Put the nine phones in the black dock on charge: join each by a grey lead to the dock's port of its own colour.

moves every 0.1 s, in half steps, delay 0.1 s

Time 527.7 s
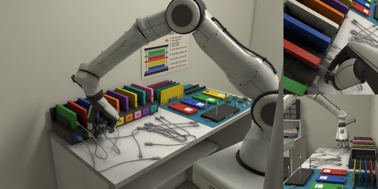C519 R450634501463593491571534562000t521553677i525580678m507561606r486557594l469555585e534511446

Rt501508497i501492498m501500498r500500498l501500498
Rt502517494i502484495m501500495r500500496l500500496
Rt501512496i501489496m501500495l501501496
Ri500491497m501500495r500500496l501501496
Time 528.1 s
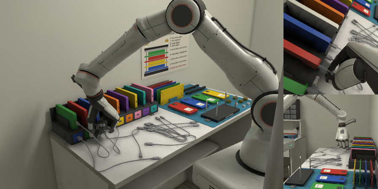C519 R450634501463593491571534562000t521557675i525576677m508562602r486557591l470556582e534511446

Rt501508498i500493498m501500496r500500496l501501497
R502498502498498502500t501507498i500494498m500500496r500501496l500501497
R502498504i501495498m500500496r499501496l500501497
R502498506t502506499i501496499m500500496r499501496l500501497
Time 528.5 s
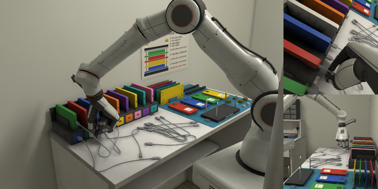C519 R450634501463592491570534562000t520557676i523576677m509562597r487557586l470557577e535511446

R500498506m500500496r499501496l500501497
R498496506t502506498m500500496l500501497
R496496506m500501497r500502498l500501498
R495496508t502505499m500501497
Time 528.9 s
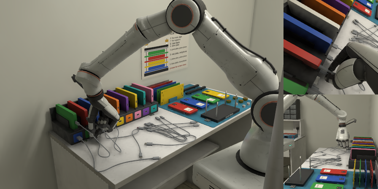C519 R450634502463592490570535562000t520557676i524576677m509562592r486558581l469559573e534511447

R495496508t502504499i500497499m500501499r500502499
R493496509r500501500l501500501
Rt502498501i500502501m500500502r500500502l501499502
R493494509m500499506r500499506l501498505
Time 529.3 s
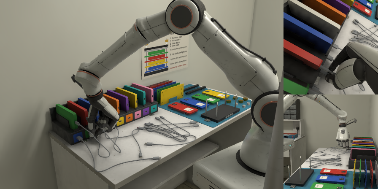C519 R450634502463592490570535562000t519558676i523577677m509564590r486560580l469559572e534512447

R493494509m500498509r500498507l501498506
R493494511t502501500i500499500m500499508r500498507l501498506
R502498500500500500500m500500506r500499505l501499504
R502496500l500499503
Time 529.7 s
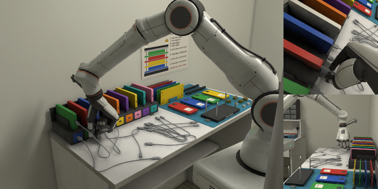C519 R449634502463592490570535562000t520555677i523579678m509562599r486558588l470557579e534512447

Rm500500502
Rr500500501
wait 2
R502496502502500502500m500500501
R500494504
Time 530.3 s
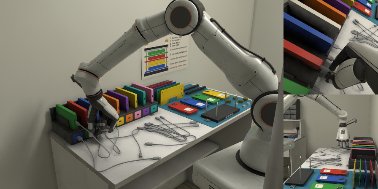C519 R449634502464593490570535562000t520555677i523579679m509562602r486558591l469556582e534512447

R498494506
R496494506
R495494508
R493494507
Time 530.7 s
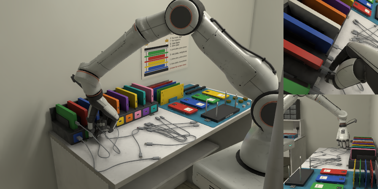C519 R449634502463592490571535562000t520555677i523580679m509562603r486558591l469556582e534512447

R493494509
R493494511
R491494511
R491494513
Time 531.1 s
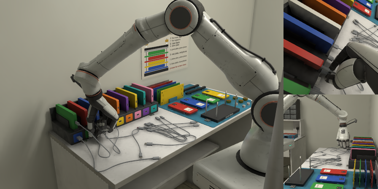C519 R449634502464593490571535562000t519556677i523580679m509562603r486558591l469556582e534512447

R489494515
hold
R502498500500500500500
R502496500502498502500
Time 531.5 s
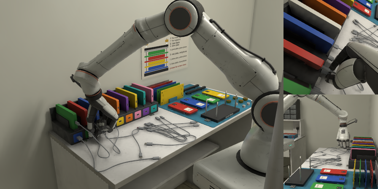C519 R449634502464593490571535561000t519556677i523580679m509562603r486558591l469556582e533513447

hold
R500496504i500498499
hold
hold
R502492502502500502500l501500501
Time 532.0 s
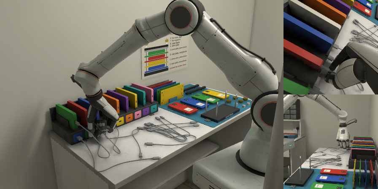C519 R449634502464593490571535562000t520556677i523580678m509562603r486558591l469556582e534512447

R504490498t501498500i500501500r500500501
R506492496502500502500t501493500i499506500m500500502r500500502l500500502
R506494495t501489500i499509500r500499502l500500502
R509492493i499508500
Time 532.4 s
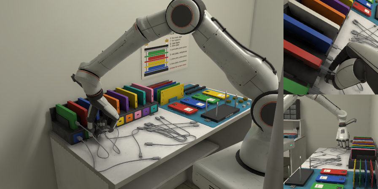C519 R450633502463592491570535562000t521553677i523581678m509562604r486558592l470556583e535511446

R506488494
R506480496t500498500
R504470496
R504458496
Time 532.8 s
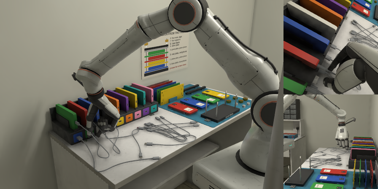C519 R451631501462592491570535562010t521545677i522589678m509562605r486557593l470555585e536509446

R504446496
R504434498
R504430496
R502432494
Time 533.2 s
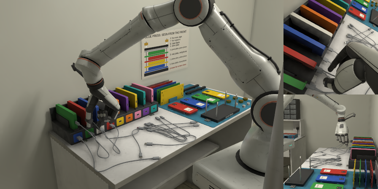C519 R451620500462592491570535562010t521544677i522589678m509562605r486557593l470555585e540505444

R501436492
R502458494
R502484498
hold
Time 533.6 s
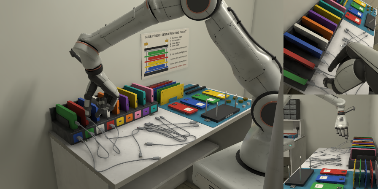C519 R451607499462592491570535562010t521544677i522589678m509562605r486557593l470555585e544501441

hold
hold
hold
R482500495509500491500
R463502487517500483500
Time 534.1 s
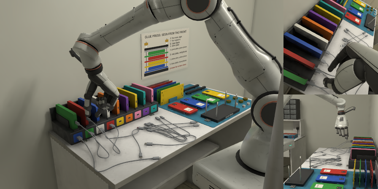C519 R451608499463592491570535562010t521544677i522589678m509562605r486557593l470555585e544501442

R449506484520500478500
R451506486520500478500
R453506486518500479500
R455508486518500481500
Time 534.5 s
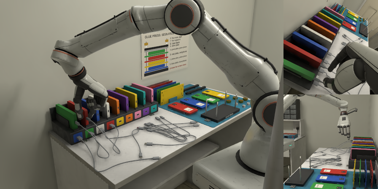C519 R443609497477597503574515565010t521544677i522589678m509562605r486557593l470555585e530512440

R468522493515500485500
R484536503511498491500
R493534507
R498522504
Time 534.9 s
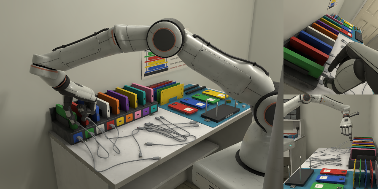C519 R436614497489599513575500566010t521544677i522589678m509562605r486557593l470555585e519526438

R500508502
hold
hold
hold
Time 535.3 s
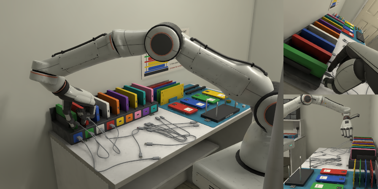C519 R435617498488598513574500567010t521544677i522589678m509562605r486557593l470555585e518528439

Rt500505500i501494500
R502498498
Rt500505500i501494500
Rt500505500i501494500
Rt500504500i500494500
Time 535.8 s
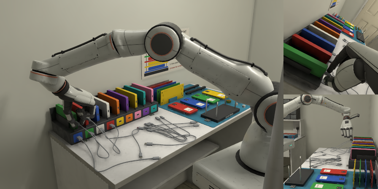C519 R435617497488598513574500567002t522549677i523583678m509562605r486557593l470555585e518528438

Rt500505500i500494500
Rt500505500i500499500
Rt500504499i501494498
Rt501511496i502487495m500500497r499501497l501501497
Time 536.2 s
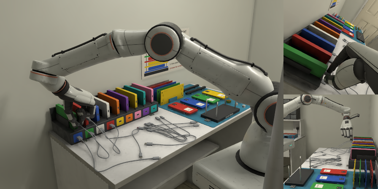C519 R435617497488598513574500567000t522553677i523579679m509562605r486557593l470555585e518528439

Rt502518493i504480492m500499495r500500496l501501496
Rt502519493i504479492r500500496
Rt501520493m500500495r500500496l501501496
Rm500500495r500500496
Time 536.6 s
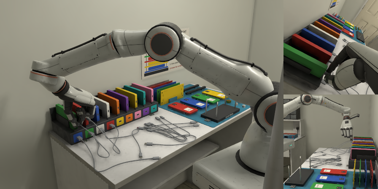C519 R435617497488598513575500567000t522554676i524577678m509561600r486557589l470557581e518528439

Rt502519493m500500496r500501496l500501497
Rm500500496r500501496l500500497
Rm500500496r500501496l500501497
hold
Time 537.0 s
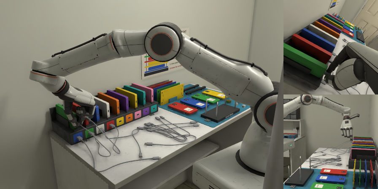C519 R435617497488598513575500567000t522554676i524577678m509562594r486558584l470558576e518528438

Rm500501496r499501497l500501497
hold
hold
R502496500m500502499r500502499l500501499
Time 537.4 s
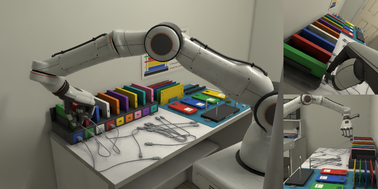C519 R435617497488598513575500567000t522554676i524577678m509563590r486558581l469559573e518528438

R500496502
hold
Rr499502499
R500496502
hold
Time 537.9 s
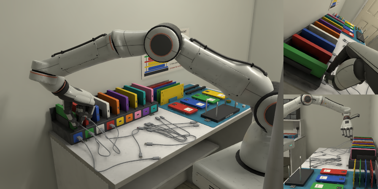C519 R435617498489598513575500567000t522554676i524577678m509564589r486561580l469560573e518529439

R500496504
R500496504
R498496504
R498496506
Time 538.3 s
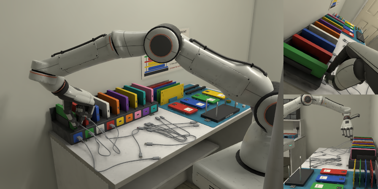C519 R435617498489598513575500567000t521554676i524577678m509564589r485561579l469560572e518529439

Rt505519493
R498496506
R498496506
R502498500500500500500
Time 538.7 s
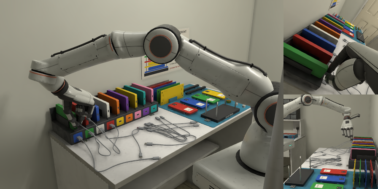C519 R434617498489598513575500567000t520554676i524577678m509564589r485561579l469560572e518530439

hold
hold
hold
hold
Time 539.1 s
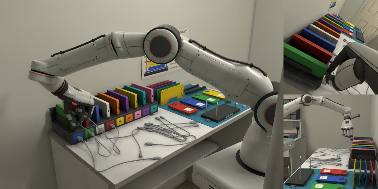C519 R434617498489599513575499566000t521554676i524577678m509564589r485561579l469560572e517530439

hold
R502496502
R502496502500502502500t506519493
R500496502500506502500
R500496504502506502500
R498496504502506500500
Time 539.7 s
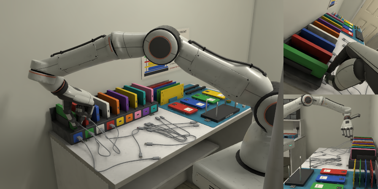C519 R434617498489598513577500564000t521554676i524577678m509564589r485561579l469560572e517531439

R498496506
R498496506500502500500t507519494
R497496508
R497496508
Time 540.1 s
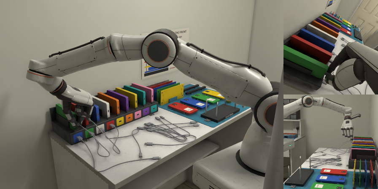C519 R434617498490599514578500562000t520554676i524577678m509564589r485561579l469560572e516533439

R497496508
Rt509519493
R495496510
hold
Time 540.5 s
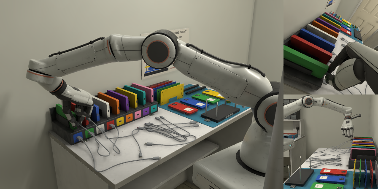C519 R434617498490599513578500562000t520554676i524577678m509564589r485561579l469560572e516534440

R504498500500500500500
hold
hold
hold
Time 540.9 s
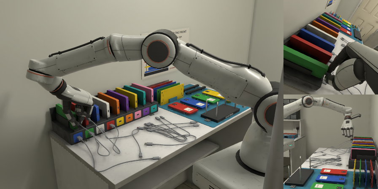C519 R434617498490599513578500562000t521554676i524577678m509564589r485561579l469560572e516533440

hold
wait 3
Rt509519493
hold
hold
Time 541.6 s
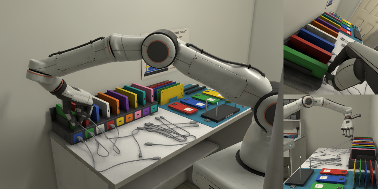C519 R434617498490599513578500562000t521554676i524577678m509564589r485561579l469560572e516533440

R502496502502498502500t506514496i501486495
R504496500t502504499i500496499
Rt500499500i500501500
Rt500499500i501501500
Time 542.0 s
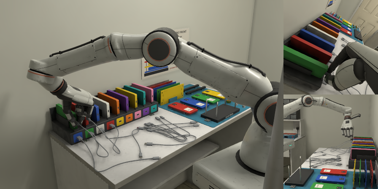C519 R434617498489598514578500563000t521553676i524578679m509564589r485561579l469560572e517532439

Rt500499500i500502500
Rt500498500i500502500
R502494498t501494500i499508500m500500503r500499502l500499502
R504490498t500491500i498509500m500498506r500498506l501497504
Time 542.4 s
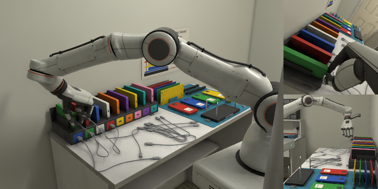C519 R434617498489598514578500563001t521550676i524580679m509564589r485561579l469560572e517532439

R506482496t500494500m500498511r501495507l501497508
R510474495500500502500t500498500m499500506r500498508l501499504
R523470490497498510500i499501499m499502505r500500505l501500502
R535470487492496519500m500500503r500501505l501500502
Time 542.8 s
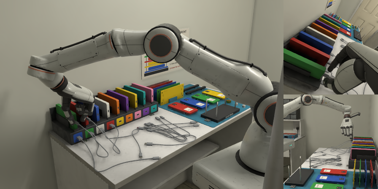C519 R435613497488598514578501563011t521544676i522589679m509563599r486557588l469557579e518529439

R545470486490496525500m500500503r500500503l500500502
R549470484490494527500m500500503r500500503l500500502
R537480487492496519500m500500503r500499502l500500502
R517490493
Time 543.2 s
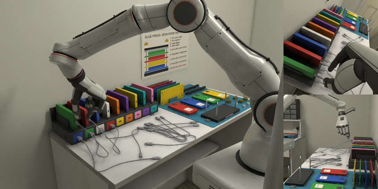C519 R443607494469595507573519565011t521544676i522589678m509563603r486558592l469557582e533509437

R504498498498500500500m500499502l501499502
hold
hold
Rt500497501i500505502
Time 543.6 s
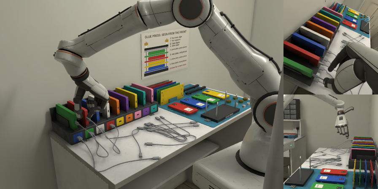C519 R444607493468594505573521565011t521544676i522589678m509562605r486557594l470556584e537505437

Rt499482504i498521504
R502498498t500461503i499542502
Rt501453499i500548497l500500501
Rt501460495i501536494
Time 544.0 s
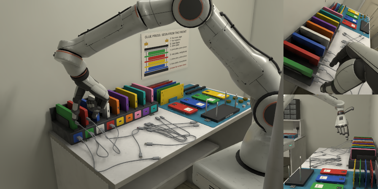C519 R444607493468595505573521565056t521515681i520623682m509562605r486557594l470556584e537505437

hold
hold
Rt500497499
Rt500501500i500498501
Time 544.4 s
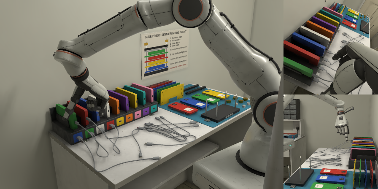C519 R444607493468595505573521565098t522485675i521646677m509562605r486557594l469556585e537505437

R504494498502492500500t500506501i500493501
R508490497506482498500t500511501i500488501
R513486493510470499500t500515501i500488500
R517484489512458499500t499513500i500489500
